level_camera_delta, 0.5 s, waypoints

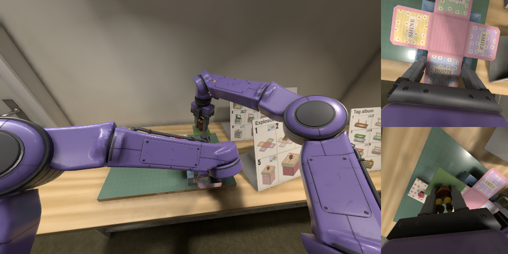R 53 371 491, 0 100 0, 77 0 -63, 34. L 66 428 282, -4 90 42, 99 0 11, 86. Base. Camera 538, 0 60 80, 100 0 0

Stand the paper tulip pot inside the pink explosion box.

R500500500500500500497 L500511499500500500496 B500500500
